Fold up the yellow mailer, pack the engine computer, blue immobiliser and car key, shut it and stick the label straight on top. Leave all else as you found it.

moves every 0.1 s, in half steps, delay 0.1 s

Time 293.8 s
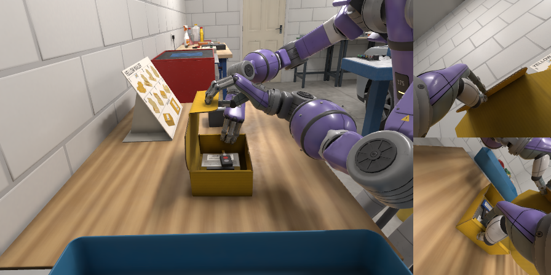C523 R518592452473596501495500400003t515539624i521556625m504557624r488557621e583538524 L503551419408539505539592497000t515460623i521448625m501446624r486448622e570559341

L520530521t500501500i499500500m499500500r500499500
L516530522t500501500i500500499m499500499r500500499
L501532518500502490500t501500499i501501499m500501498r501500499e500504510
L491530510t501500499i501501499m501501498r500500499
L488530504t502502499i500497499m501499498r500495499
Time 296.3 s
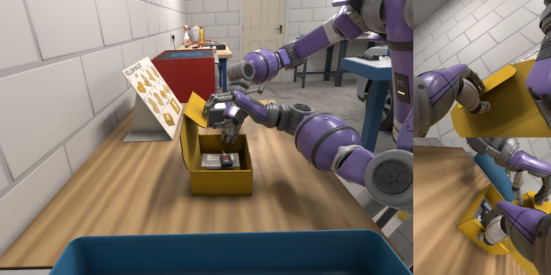C523 R518592452473596501495500400003t515538624i521556625m504557624r488557621e583538524 L504563423411545505545589497033t515478624i521428625m504431625r487429622e584570348

Lm500501500e563528538
Lm499500500
hold
hold
L493506497m501501500
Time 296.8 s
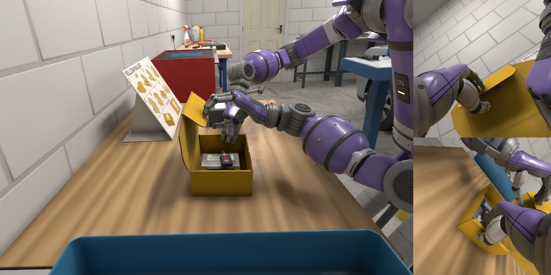C523 R518592452473596501495500400003t515538624i521556625m504557624r488557621e583538524 L504563422411545505545589497034t515478624i521428625m503429625r487429622e595575354

hold
R500516500t503526489i499485494m500493497r500497499 L506500497t500501500i500499500m501500500r500499500
R500514500t500503500i500499500m500499500r500499500 L530488497
R500512500t500499500i500501500m500501500r500501500 L542486485498502490500m500500499r500499500
Rt500499499i500502500m500502500r500502500 L536498463496508474500
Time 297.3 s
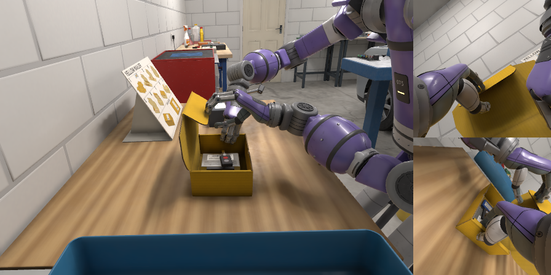C523 R518592452474596501495500400004t515538624i521556625m504557624r488557621e583538524 L505563422411545505545589497035t515478624i521428625m504428626r487428622e597576353

R500504500t501499499i500502500m500502500r500503500 L525510443493514459500
R500498500t501499500i500502500m500503500r500503500 L517520432491518449500m500502500
R500496500t501492500i500508500m500508500r500508500 L513524431491522445500e471452399
R500496500t500487500i500513500m500513500r500511500 L513524433489524445500m500500501e458434393
Rt500488500r500510500 L510524436486528450500m500499500e456420394
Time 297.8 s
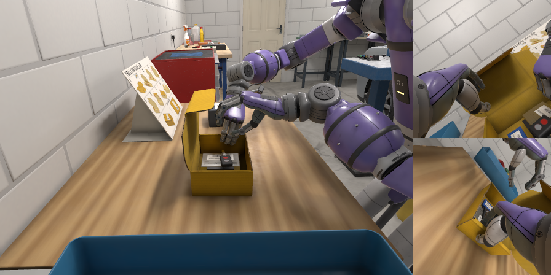C523 R518593452474597501495500400014t515533624i521561625m504562625r488562621e583538524 L514566408433574511572567485036t515478624i521427625m504428625r487427622e598570335

R500496500r500506500 L503520445483534458500e460412403
R500496500 L496514452481540469500e463404413
R500496500 L489510459478548477500
R500496500 L484508464479552483500
L482506464477554486500
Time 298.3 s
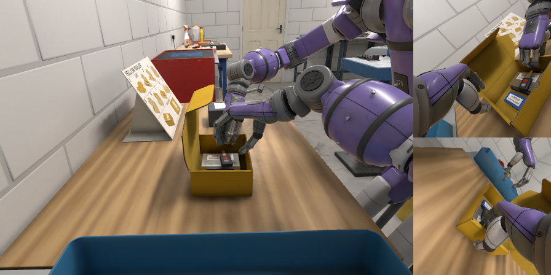C523 R518591452474597501495500400037t515521624i521572625m504573625r488573621e583537524 L516571394465593512579536450036t515478624i521427625m504428625r487427622e588547311

R500496500 L482504466478554488500
R500496500 L483504468480554491500
R500478500 L483502470483554497500
R500440502 L485502472484556503500
R498420514497490507500 L488500476489554510500
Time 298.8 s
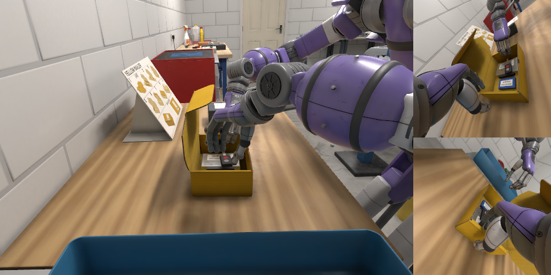C523 R518590452474597501495500400037t515521624i521572625m504573625r488573621e583537525 L512572386477597507551518416036t515478624i521427625m504428625r487427622e580529304

R495436541494474515500 L486498478492554515500
R490458562489462522500 L486498478497554521500
R488470571488456526500 L487496480500554524500
R483474568488452528500 L487496480503554528500
R477480559488450528500 L485496480505552530500
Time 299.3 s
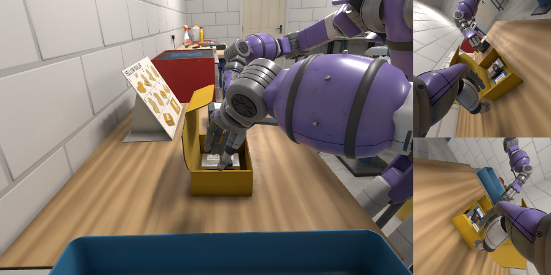C523 R516574463462591488519495402037t515521624i521572625m504573625r488573621e588529531 L507571379467593514498515401036t515478624i521427625m504428625r487427622e578528305

R470484552488450528500 L482496479505554530500
R466488540488452528500 L483496481503552530500
R459488533488450528500 L483496481503554530500
R454490528490452526500 L482496479505554530500
R446494515493454519500 L479496481505552530500
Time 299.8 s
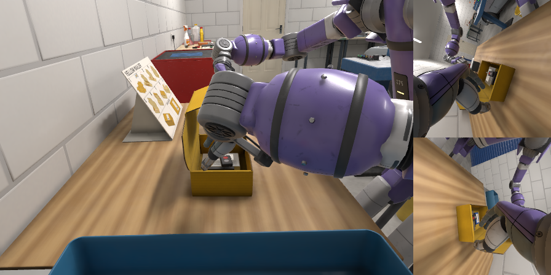C523 R508569475452577458561495421037t515521624i521572625m504573625r488573621e584531528 L503569375456582537449512415036t515478624i521427625m504428625r487427622e575531308

R433498499496458511500 L473496484505550528500
R433500487501466504500 L466498493503546520500
R457500487502480502500 L448498507502542512500
L436500519499536506500
L455498520498524502500
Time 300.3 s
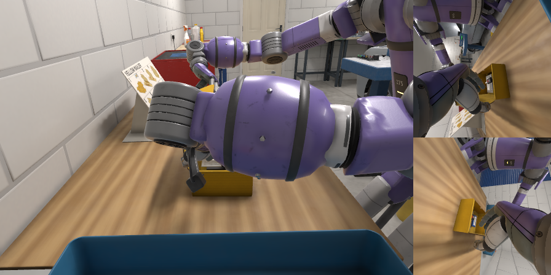C523 R494567474462570440584499445037t515521624i521572625m504573625r488573621e562529511 L494568373462571559417502445036t515478624i521427625m504428625r487427622e561532321

L483498509498510500500
L496502499
hold
hold
hold
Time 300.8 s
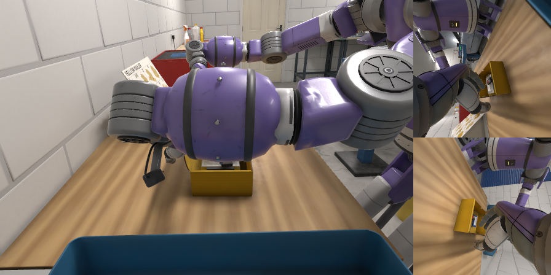C523 R494567474461571441584499445037t515521624i521572625m504573625r488573621e562529511 L489567375469571563411501455036t515478624i521427625m504428625r487427622e552528332

hold
hold
Le502508502
L500500500e501518508
Re499494504 Le502522514
